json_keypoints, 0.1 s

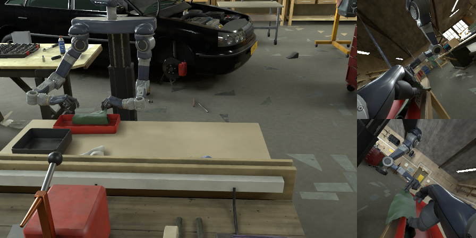R 372 -203 911, -10 64 -77, -10 76 64, 45, tips 15 17 124, 24 77 126, 6 77 125, -10 40 66, -21 39 59. L 319 -32 892, -6 -76 -64, 4 64 -77, 0, tips 14 -41 126, 24 -49 125, 6 -48 126, -10 -43 56, -22 -42 51. Base. Camera 2271 531 1744, -90 -5 -43, -5 100 -1
{"right": {"points": [383.9, -278.9, 1003.3, 375.3, -227.3, 890.5, 368.7, -177.8, 932.5], "thumb": [15.0, 16.8, 124.4], "index": [23.5, 77.1, 125.6], "middle": [6.5, 77.0, 125.4], "ring": [-10.0, 40.0, 66.0], "little": [-21.0, 39.1, 59.5]}, "left": {"points": [326.5, 60.2, 968.6, 319.8, -25.2, 884.0, 318.9, -38.0, 899.4], "thumb": [14.4, -41.3, 125.8], "index": [24.0, -49.0, 125.3], "middle": [6.5, -48.0, 125.6], "ring": [-9.7, -43.0, 55.9], "little": [-21.9, -42.2, 50.9]}, "base": [0.0, 0.0, 0.000]}

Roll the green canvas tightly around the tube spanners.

{"right": {"points": [396.2, -276.8, 1000.0, 387.4, -226.1, 886.8, 379.6, -176.3, 928.6], "thumb": [14.8, 16.9, 124.4], "index": [23.9, 77.5, 125.3], "ring": [-10.1, 40.1, 65.7], "little": [-21.5, 39.2, 58.9]}, "left": {"points": [326.5, 60.4, 968.6, 319.7, -25.0, 884.0, 318.8, -37.8, 899.4], "thumb": [18.2, -73.3, 111.8], "index": [19.1, -34.3, 119.4], "middle": [4.4, -35.1, 117.9], "ring": [-9.8, -43.2, 55.7], "little": [-21.6, -42.2, 51.0]}}
